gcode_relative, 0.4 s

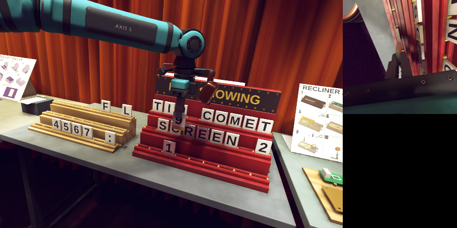R 360 -538 192, 0 1 -100, 98 -20 0, 7. Camera -261 -570 400, 94 9 -32, 12 -99 9

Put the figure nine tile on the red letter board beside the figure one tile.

G91 G1 X-2.5 Y-12.9 Z-65.6 A0.0 B0.0 C0.0 S0.0
